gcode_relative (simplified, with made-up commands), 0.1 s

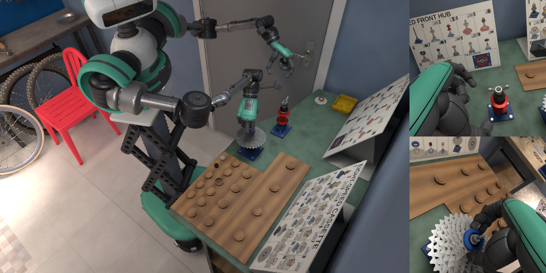R 447 -4 145, 1 -2 -100, 0 -100 2, 30, tips 6 24 123, 24 69 125, 6 71 125, -10 43 56, -22 42 51. L 524 214 272, -8 -42 -90, -98 19 -1, 40, tips 15 -9 117, 15 -85 118, 6 -43 75, -9 -40 66, -21 -39 60. Base. Camera 567 -792 995, -26 62 -74, 95 28 -10

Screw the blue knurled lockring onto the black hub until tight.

T1 G91 G1 X-0.3 Y0.1 Z0.0 A0.3 B0.1 C3.4 S28.6
T1 M100 (thumb) -4.8 -4.1 0.0
T1 M100 (index) 0.0 2.0 0.0
T1 M100 (middle) -0.2 3.0 0.0
T2 G91 G1 X0.0 Y0.0 Z0.0 A0.0 B0.0 C0.0 S40.2
